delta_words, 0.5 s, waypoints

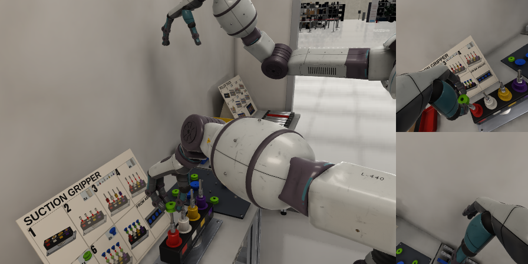R -70 88 1226, 0 100 0, -91 0 42, 119, tips 21 -14 152, 30 130 154, 6 130 155. L -91 464 677, 0 100 0, 91 0 -42, 21, tips 22 -37 153, 34 -80 154, 9 -78 154. Base. Camera 670, -1 36 93, 100 4 0

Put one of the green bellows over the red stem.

R right 0 tipaway 0 L down 29 near 1 close 14t501489498i499506498m500504498 B500500499
